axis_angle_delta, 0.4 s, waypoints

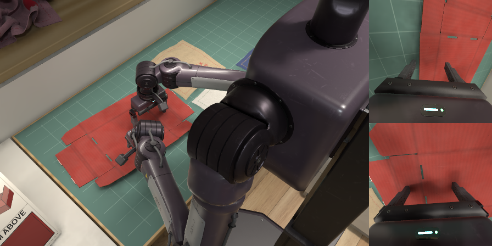R 508 -7 15, 1 0 -100, 12 99 0, 110. L 415 134 31, 34 -5 -94, 93 -11 34, 75. Base. Camera -75 503 979, 39 -47 -79, -74 -67 3

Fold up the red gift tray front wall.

right position: -0.8 0.0 -2.2; rotation: 0.41 0.81 0.43 1.3
left position: 1.7 -0.1 0.9; rotation: 0.12 0.99 -0.04 0.1
base: 0.0 0.0 0.0
